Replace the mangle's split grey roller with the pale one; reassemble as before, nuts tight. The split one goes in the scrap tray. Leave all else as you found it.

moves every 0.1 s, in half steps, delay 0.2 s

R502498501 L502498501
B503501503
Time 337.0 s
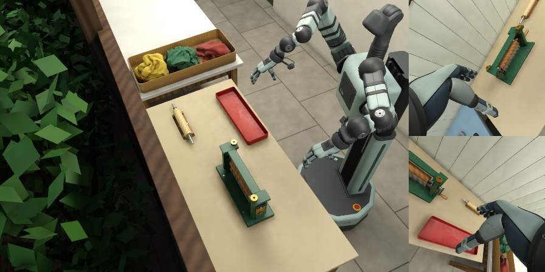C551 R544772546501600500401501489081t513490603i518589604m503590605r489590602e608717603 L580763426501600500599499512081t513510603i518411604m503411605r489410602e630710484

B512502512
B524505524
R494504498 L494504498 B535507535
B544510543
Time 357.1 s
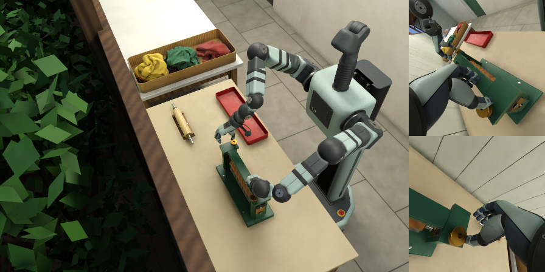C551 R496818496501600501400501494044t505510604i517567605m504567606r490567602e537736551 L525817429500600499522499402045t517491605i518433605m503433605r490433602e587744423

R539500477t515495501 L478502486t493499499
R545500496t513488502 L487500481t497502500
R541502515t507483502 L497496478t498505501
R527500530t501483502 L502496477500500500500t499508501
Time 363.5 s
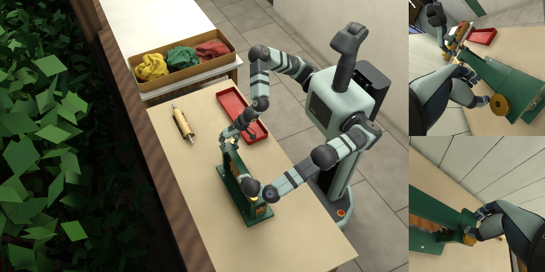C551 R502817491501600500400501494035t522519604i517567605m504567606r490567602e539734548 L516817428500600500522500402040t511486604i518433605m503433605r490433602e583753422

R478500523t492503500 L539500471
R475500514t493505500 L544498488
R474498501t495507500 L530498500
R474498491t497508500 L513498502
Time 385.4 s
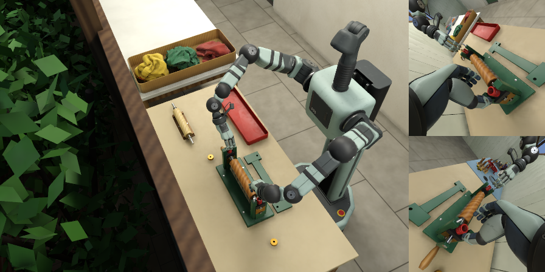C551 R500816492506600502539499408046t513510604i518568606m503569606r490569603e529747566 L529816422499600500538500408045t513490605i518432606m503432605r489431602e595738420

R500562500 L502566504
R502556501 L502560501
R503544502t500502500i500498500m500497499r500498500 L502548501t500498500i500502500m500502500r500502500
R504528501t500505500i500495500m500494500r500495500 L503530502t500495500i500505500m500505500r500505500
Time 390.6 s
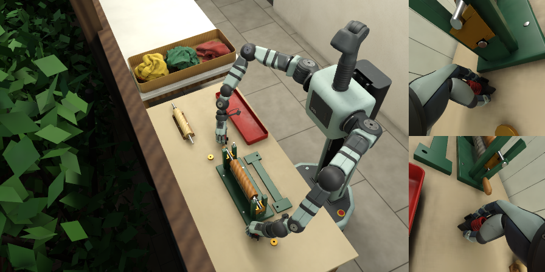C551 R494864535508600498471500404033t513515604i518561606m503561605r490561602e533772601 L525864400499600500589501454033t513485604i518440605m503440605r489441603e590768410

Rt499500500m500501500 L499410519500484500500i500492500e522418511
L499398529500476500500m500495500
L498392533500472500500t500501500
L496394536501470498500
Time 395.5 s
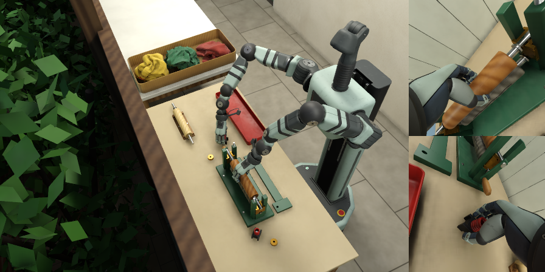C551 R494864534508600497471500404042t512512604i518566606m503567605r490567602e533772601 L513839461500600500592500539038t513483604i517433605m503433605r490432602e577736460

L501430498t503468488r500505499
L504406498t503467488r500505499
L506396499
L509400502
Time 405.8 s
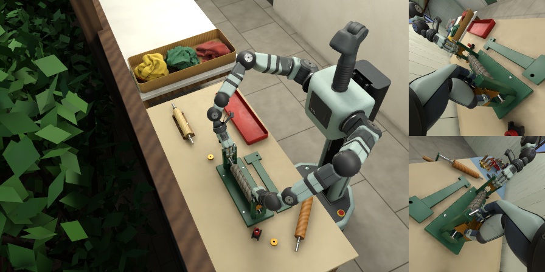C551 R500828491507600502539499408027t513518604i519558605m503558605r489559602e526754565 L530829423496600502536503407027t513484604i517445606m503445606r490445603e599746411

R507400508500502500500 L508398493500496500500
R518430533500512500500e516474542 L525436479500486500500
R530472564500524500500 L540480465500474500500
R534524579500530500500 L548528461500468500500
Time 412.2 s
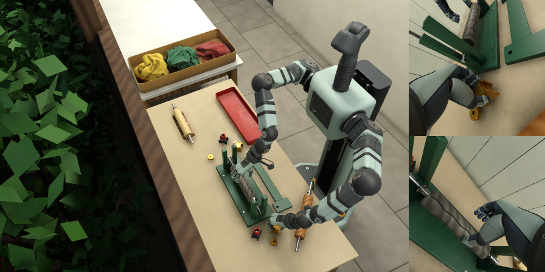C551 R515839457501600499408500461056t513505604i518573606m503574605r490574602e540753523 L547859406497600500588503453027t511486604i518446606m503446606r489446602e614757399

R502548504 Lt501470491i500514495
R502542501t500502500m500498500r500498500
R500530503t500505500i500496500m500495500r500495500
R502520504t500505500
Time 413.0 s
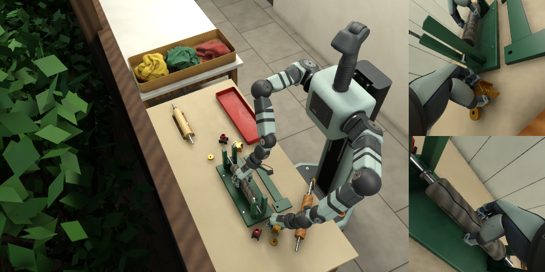C551 R515851457501600499408500462047t513510604i517569606m503569605r490569602e539760520 L547859406497600500588503453027t512486604i519447606m504446606r489446602e614757399

Rt500499500i500495500m500501500r500501500
Rt500504500i500497500m500498500r500499500
Rt501517497i500491498m500494499
Rt502528493i500485497m500491498r500496500 Lt502469491
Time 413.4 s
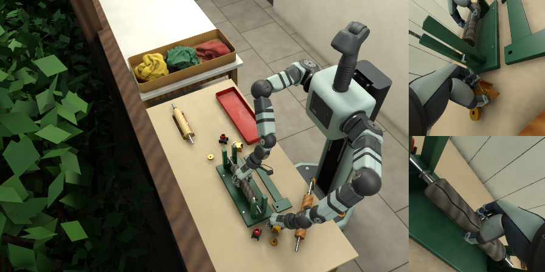C551 R514851457501600499408500462042t513512605i517566606m503567605r489567602e539760520 L547859406497600500588503453027t512486604i519447606m504446606r489446602e614757399

Rt503531491i500482496m500490498r500495499
Rt503531490i499481495m500489497
R500496503
R502480504
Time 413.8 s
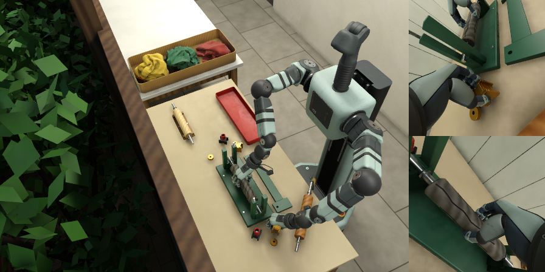C551 R515851457501600499408500462038t513515604i518565605m503565605r490566602e539760520 L547859406497600500588503453027t513486604i519446606m504446606r489447602e614757399

R502458504
R503428502e503464512
R503410502e505456516
R502398504
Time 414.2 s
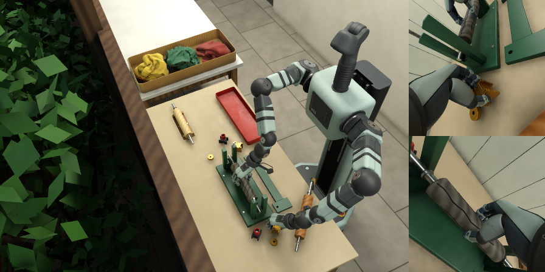C551 R514846457501600499408500461037t514515605i517565605m503565605r489565602e539758521 L547859406497600500588503453027t513486605i519446606m504446606r489447602e614757399

R504396505 L502496504
R502394504
R502400507t500531490
R502408524
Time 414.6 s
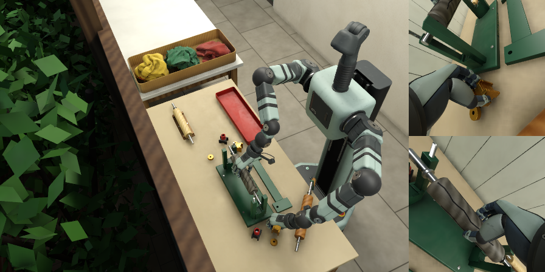C551 R515826457501600499408500462037t514515605i517565605m503565605r489565602e541747526 L547859406497600500588503453027t513486605i519446606m504446606r489447602e614757399

R504418545
R505440571
R505462588e483476577
R505482595
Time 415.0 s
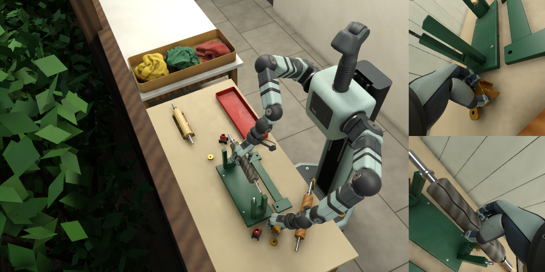C551 R515809462500600499408500462037t514515605i517565605m503565605r489565602e544736533 L547859406497600500588503453027t513486605i519446606m504446606r489447602e614757399

R505494595
R506502596
R506508594
R506512594
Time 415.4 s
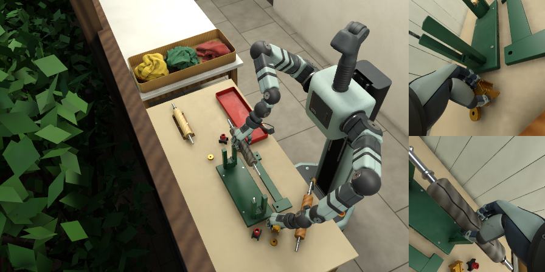C551 R515807482501600499408500462037t513515605i517565605m503565605r489565602e540732550 L547859406497600500588503453027t513486605i519446606m504446606r489447602e614757399

R506518594
R506526594t499531490e488524581
R505530588500498500500
R504534585
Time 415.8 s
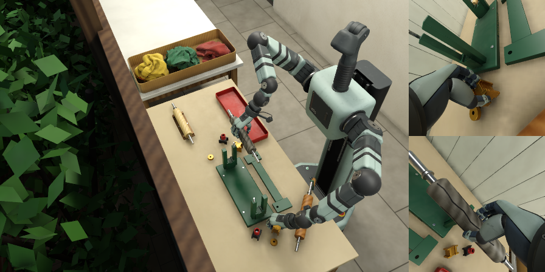C551 R516810498501600499408500462037t513515605i517565605m503565605r489565602e539732568 L547859406497600500588503453027t513486605i519446606m504446606r489447602e614757399

R504538585
R507540585
R507540585
R506540584
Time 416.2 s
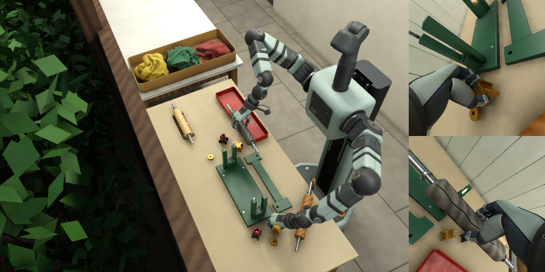C551 R516818516500600499408500461037t512515605i517565605m503565605r489565602e537739585 L547859406497600500588503453027t513486605i519446606m504446606r489447602e614757399

R504540582 Lt502469490i498515494m500511494r501505499
R504540582
R504540582e547598599
R505540581500498500500e563610596
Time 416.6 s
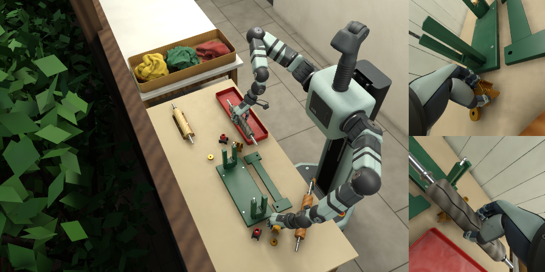C551 R517828535500600499408500461037t512515605i517565605m503565605r489565602e541750604 L547859406497600500588503453027t513486604i518446606m503447605r489447602e614757399

R507542585
R506540584
R507540582
R505540581
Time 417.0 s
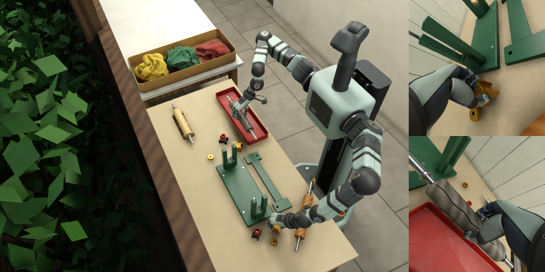C551 R518837551501600499408500460037t512515605i517565605m503565605r489565602e554772624 L547859407497600500588502453027t514486604i517446606m503447605r490448602e614757399

R505540581
R504544575 Lt499470491m501511495
R505546564
R504548545
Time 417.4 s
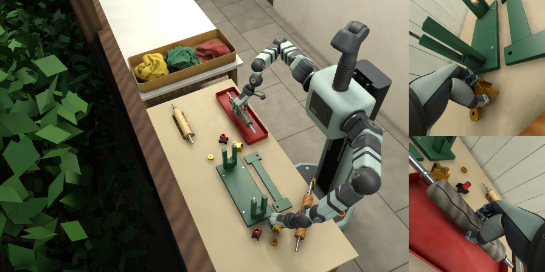C551 R518847570501600499408500461037t512515605i517565605m503565605r489565602e578791634 L547859407497600500588502453027t514486604i517446606m503447605r490448602e614757399

R502548531
R503542517
R502534507
R503520500
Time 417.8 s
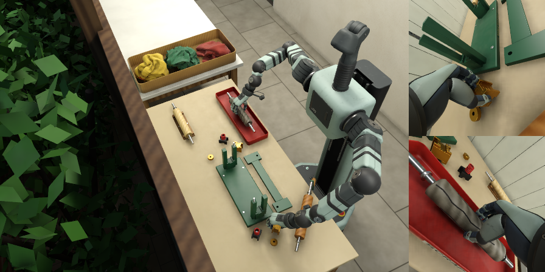C551 R519858579501600499408500461037t512515605i517564605m503565605r489565602e591799634 L547859407497600500588502453027t514486604i517446605m503447605r490448602e613757399

R503512500
hold
R504502501
Lt498470491i500515495
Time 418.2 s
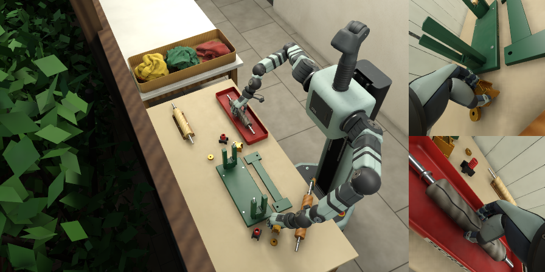C551 R519863579500600499408500461037t512515604i517564605m503565605r489565602e593801634 L547859407497600500588502453027t514486604i517446605m503447605r490448602e613757399

hold
R504506501t501524493i501486497m501492498r500497500
Rt500508499i500495500m500497500r500499500
R504504501t500499500i500501500m500501500r500501500
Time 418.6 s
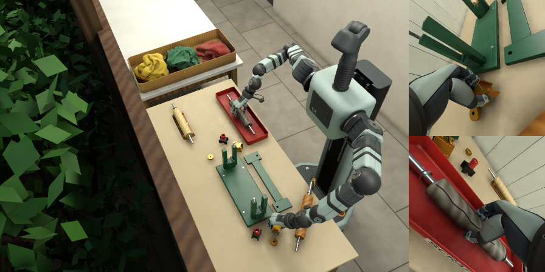C551 R519863579500600499408500461037t512515604i517564605m503565605r489565602e593801634 L547859406497600500588503453027t513486604i517446606m503447605r490447602e613757399

R503502502
R503500502i500501500m500501500r500501500
R503498502t500500499i500501500m500501500r500501500
R504492501t500497500i500504500m500504500r500504500
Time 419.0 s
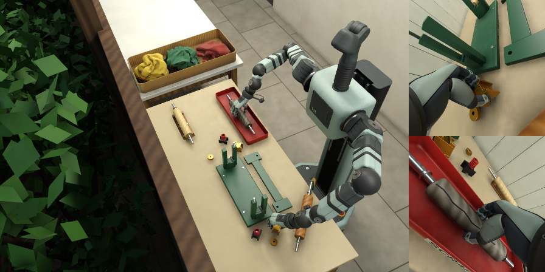C551 R519863579500600499408500461042t512512605i517566605m503566605r489566602e592801634 L547859406497600500588502453027t513486604i517446606m503447605r489447603e613757399

R503466502t500492500i500508500m500507500r500507500
R497442500t501491500i500509500m500508500r500509500
R466440495499500502500t501495500i500505500m501505500r500506500
R433452490498500506500i501501500m501501500r500502500
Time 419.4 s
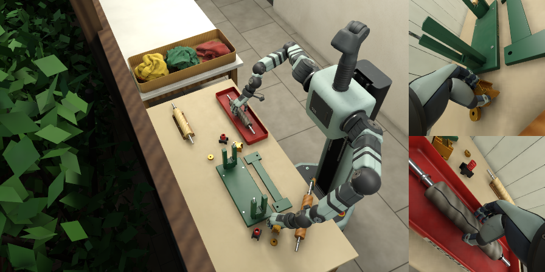C551 R519859579500600499408500461052t512507604i517572605m503571605r489572602e592800634 L547859407497600500588502453027t513486604i517446606m503447605r489447603e613757399

R405470487497500508500t500501500i501498500r500499500 Lt498470490r500505498
R395486487496500509500t500501500
R392494488496500509500i500499500
R393498486495502511500
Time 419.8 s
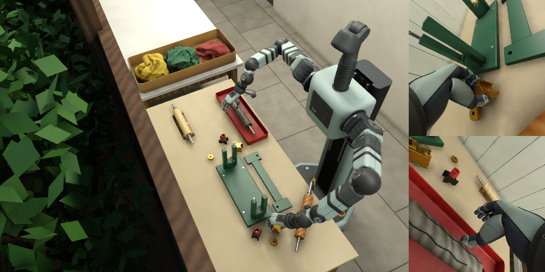C551 R503850577497600498408496460057t512505604i518574605m503574605r489575602e580793634 L547859406497600500588502453027t513486604i517446606m503447605r489447602e613757399

R393498486496502512500
R395500487497502510500
R392500488496500509500
R392500488495500511500
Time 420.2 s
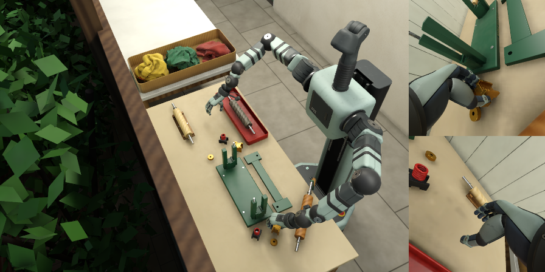C551 R480850574490599495408489461056t512505604i518574605m503574605r489574602e561780629 L547859407497600500588502453027t512486604i517446605m503447605r489447602e613757399

R396498486495502511500
R396496486496502509500
R406498486496500509500
R417498488497500510500
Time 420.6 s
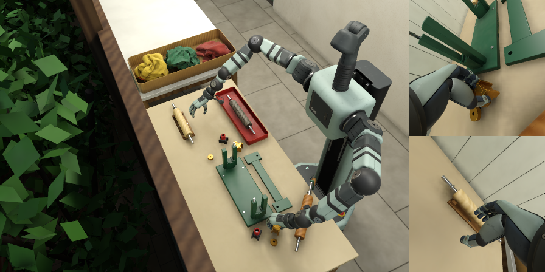C551 R457851571483598492409481462056t512505604i518574605m503574605r489574602e544771615 L547859407497600500588502453027t512486604i517446605m503447605r489447602e614757399

R432498492
R448498494498502506500
R465498497
R481498499
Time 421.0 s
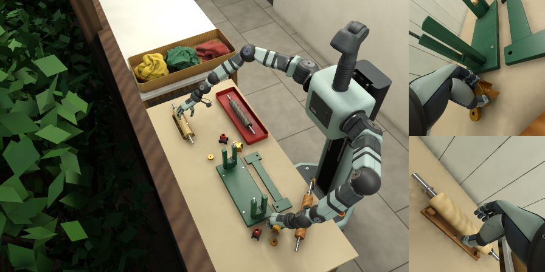C551 R440851568478597490410476462056t512505604i518574605m503574605r489574602e533773601 L547859406497600500588502453027t512486604i517446605m503447605r489447602e614757399

R493496500
hold
hold
hold
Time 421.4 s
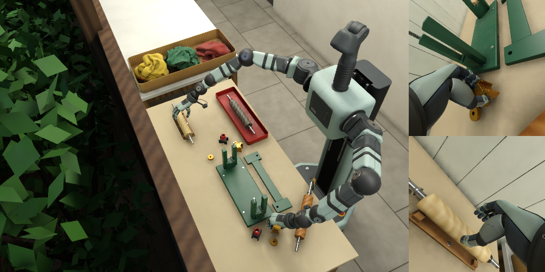C551 R436851568477597489411475463056t512505604i518574605m503574605r489574602e530776596 L547859406497600500588502453027t512486604i517446605m503447605r489447602e614757399

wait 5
R502518501
R500538503500500503500
R502546501
R502540501t500502500i500498500m500498500r500498500
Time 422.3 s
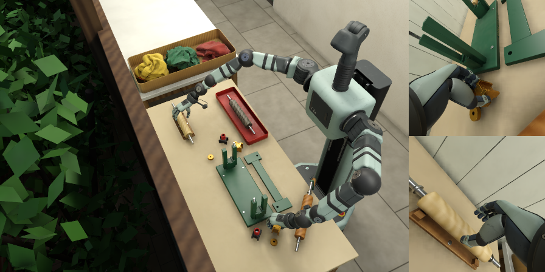C551 R436853568477597490411475463056t512505604i518574605m503574605r489574602e530777596 L547859406497600500588503453027t512486604i517446605m503447605r489447602e614757399

R502530501t500506500i500495500m500495500r500495500
R503520500m500495500r500495500
Rt500505500i500495500m500495500r500495500
Rt500505500i500495500m500495500r500495500
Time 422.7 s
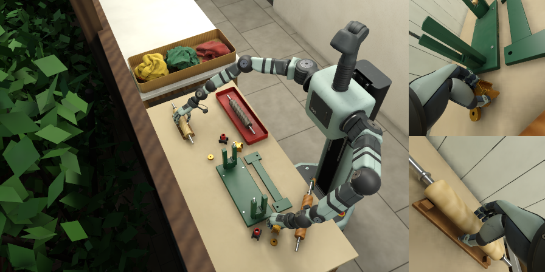C551 R435861568476597490411474463050t512508604i518571605m504571605r489571602e529784593 L547859407497600500588502453027t512486604i517446605m503447605r489447602e614757399

Ri500495500m500495500r500495500
Rt500504500i500495500m500495500r500495500 Li501514496m501510496
Rt500505500i500498500m500499500r500495500
Rt501517497i500492499m500497499r500498500
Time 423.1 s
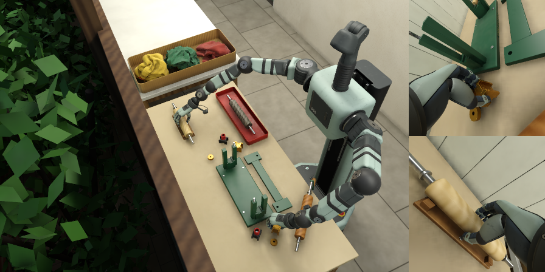C551 R435862568476597490411474463041t513512604i518566605m504566605r489566602e528785592 L547859406497600500588502453027t512486604i517446606m503447605r489447602e614757399

Rt502529493i500486497m500493498r500497500
Rt503532490i499484496m500492497r501496499
Rt503532490i499481495m500489497
hold
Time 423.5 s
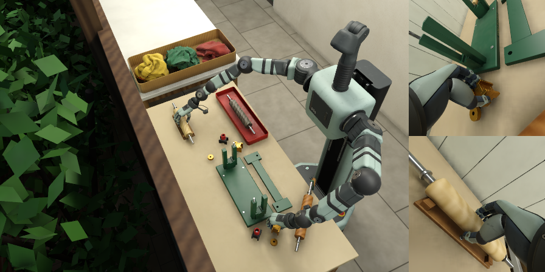C551 R436862568476597490411474463038t513514604i518565605m503565605r489565602e528785592 L547859406497600500588502453027t512486604i519446606m504446606r489446602e614757399

Ri500482496
hold
R502488501
R503472500
R511450488500500500500 Lt501469491
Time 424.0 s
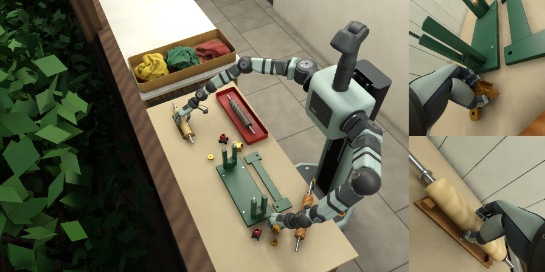C551 R436862568476597490411474463038t513514604i518564605m503564605r490565602e528785592 L547859406497600500588502453027t512486604i519447606m504446606r489446602e614757399

R529428464501500498500e510446527
R547418440e516436529 L506496499500500500500
R557420425501498496500 L506496499
R561432421502500494500
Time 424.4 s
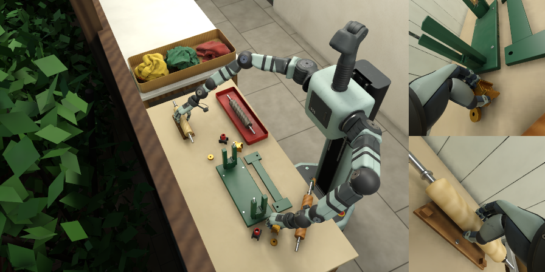C551 R438855565477597490410475463038t514514605i518564605m503564605r490564602e530777596 L547859407497600500588502453027t512486604i519446606m504446606r489446602e614757399

R560436418502500494500
R560438418502500494500
R560436418502500494500
R562436419502500494500e497458473
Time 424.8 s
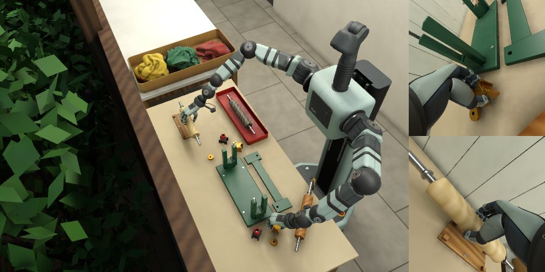C551 R449841549480598491410479463038t514514605i518564605m503564605r490564602e533765599 L547859406497600500588502453027t512486604i519446606m504446606r489446602e614757399

R561436421502500494500t501532490m501491498r500496500e495462466
R562436419502498494500
R560438418502498494500
R562444416502500494500 Lt502469491i498514495
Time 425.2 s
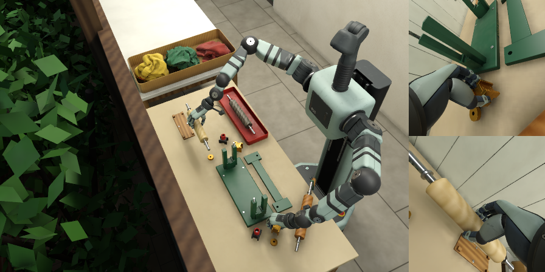C551 R461829532485599493409483462038t514514605i518564605m503564605r490564602e533756595 L547859406497600500588502453027t512486604i519446606m504446606r489446602e614757399

R564452413504500495500
R567464413504500495500
R568472408502500494500
R566480410502500494500e496480415
